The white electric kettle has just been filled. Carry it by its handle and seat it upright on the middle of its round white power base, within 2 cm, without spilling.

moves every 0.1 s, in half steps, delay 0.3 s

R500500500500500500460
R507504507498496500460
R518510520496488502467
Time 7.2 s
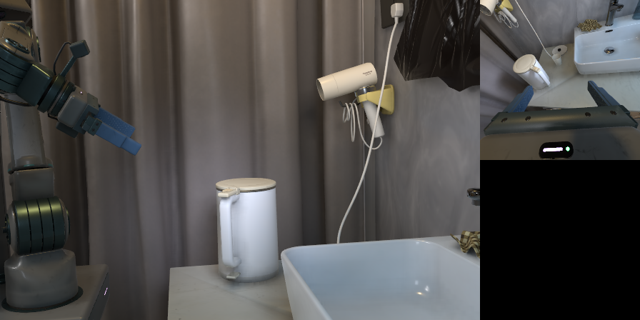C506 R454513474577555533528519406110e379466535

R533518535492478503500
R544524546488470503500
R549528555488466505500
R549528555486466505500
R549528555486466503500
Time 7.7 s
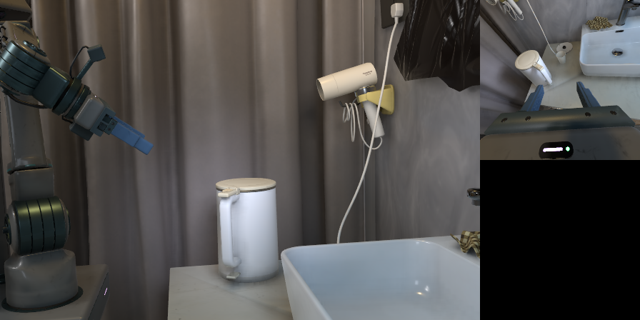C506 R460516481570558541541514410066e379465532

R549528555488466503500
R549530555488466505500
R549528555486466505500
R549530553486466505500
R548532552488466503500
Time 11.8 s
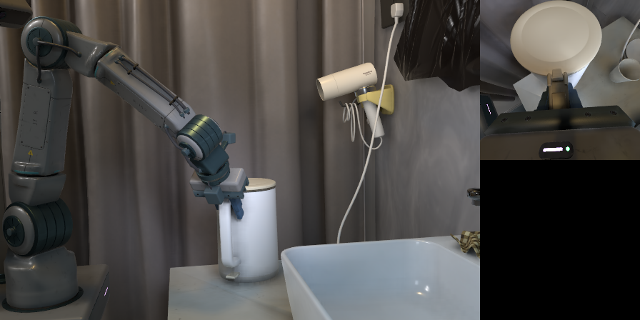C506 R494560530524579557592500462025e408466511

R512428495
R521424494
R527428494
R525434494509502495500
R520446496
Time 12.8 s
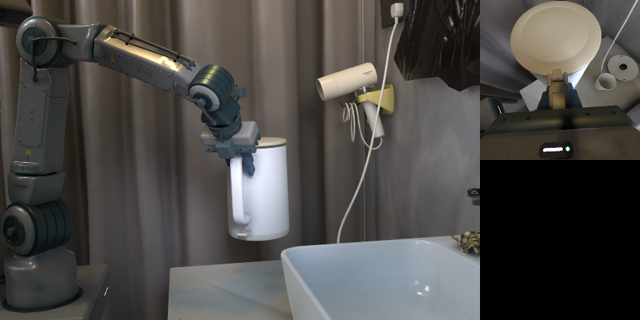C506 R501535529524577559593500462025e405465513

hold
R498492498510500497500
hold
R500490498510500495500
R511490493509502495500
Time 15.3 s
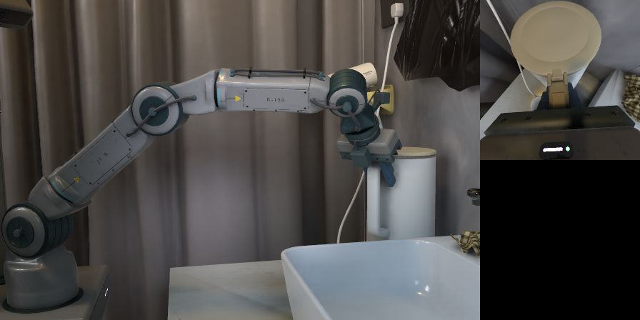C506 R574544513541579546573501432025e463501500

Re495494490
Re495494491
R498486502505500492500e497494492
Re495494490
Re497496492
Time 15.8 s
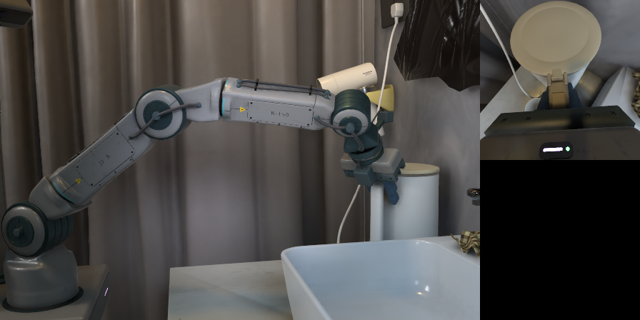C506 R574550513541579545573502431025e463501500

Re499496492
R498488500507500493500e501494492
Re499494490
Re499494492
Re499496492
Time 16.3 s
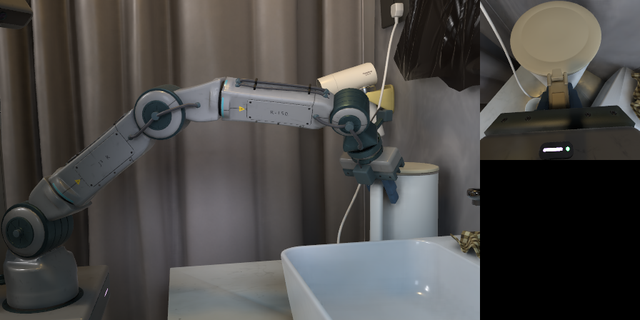C506 R574550514541579545573501431025e463501500

R500494502e501494492
R498500504505500492500e499492492
R495506506e499490492
R495506506e499494490
R498506504e501496488
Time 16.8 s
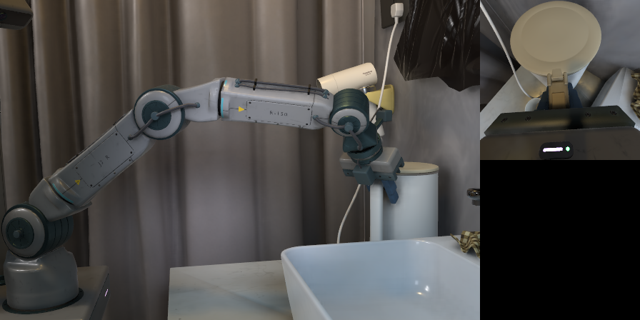C506 R574550514542579545573501431025e463501500

R498506500e501498488
R498504498e503498488
R498502500e503498488
R498502500e503498490
R498502500e503498492
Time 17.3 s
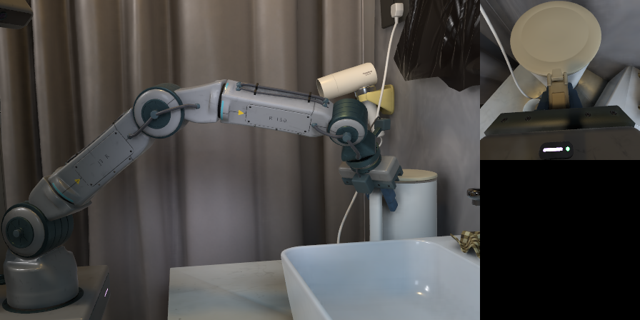C506 R574555515542579545573500432025e462501500

Re503498494
Re503502494
Re503502494
Re501500494
R500502502e503498494
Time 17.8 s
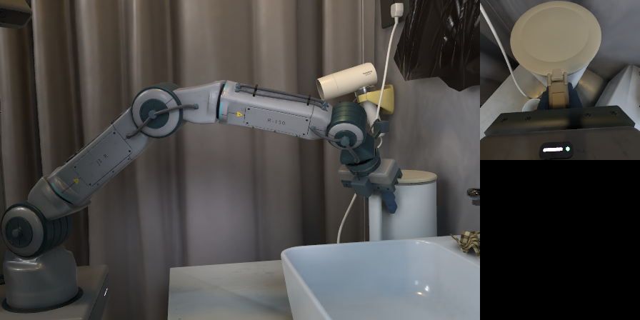C506 R574555514543578546573500432025e462500499

Re504500496
Re504500496
R502508504496500502540e504502496
Re504502496
hold
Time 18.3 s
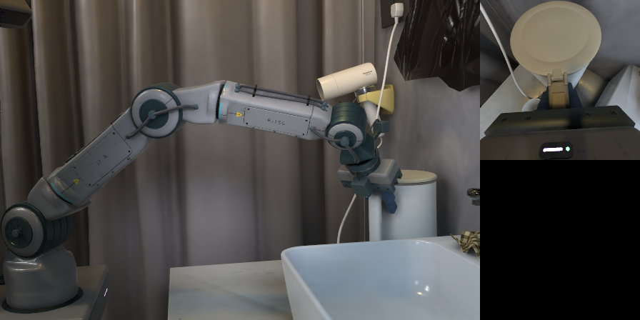C506 R574555514543578546573500432025e462500499

hold
R498496496
R491484489
R482466480
R474450472
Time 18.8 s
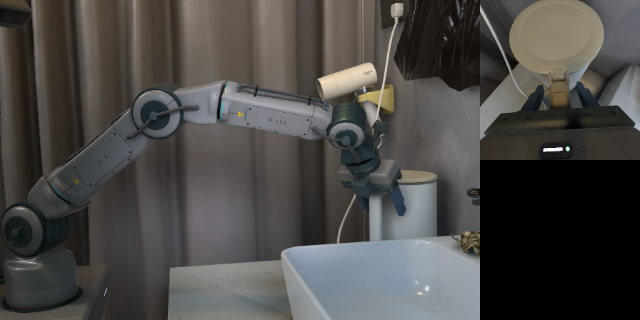C506 R574556515542579545573500432065e463501499

R467438463
R460426456
R456418454
R458416454
R462428458
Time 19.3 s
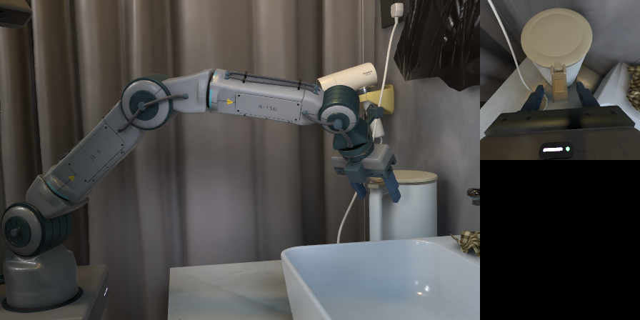C506 R568546509543579545573499432065e457495497

R469444467
R482464480
R493486491
R498498498
hold
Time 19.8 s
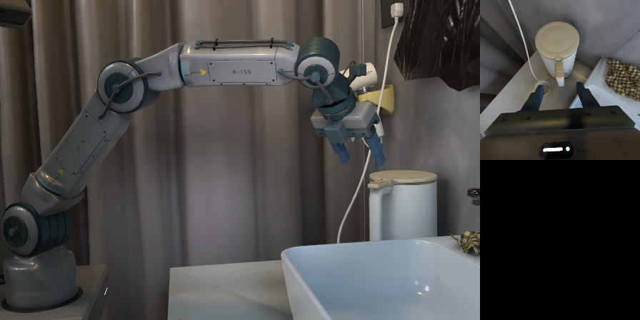C506 R557526497543579545573499431065e448488494

hold
hold
hold
hold
hold
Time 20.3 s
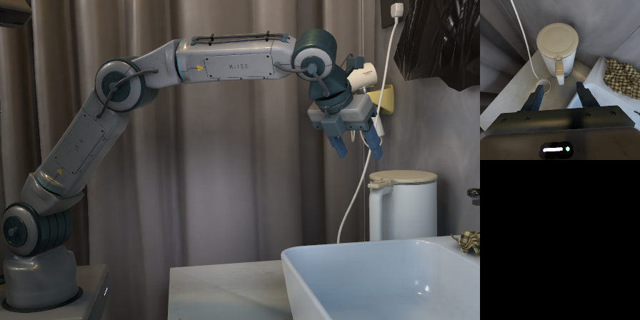C506 R557525497543579545573499432065e448488494

hold
hold
hold
hold
hold
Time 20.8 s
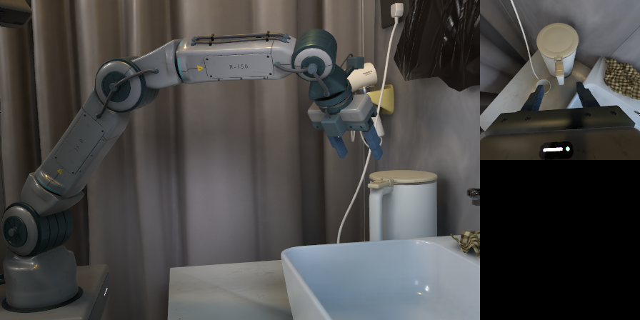C506 R557525497543579545573499432065e448488494

done
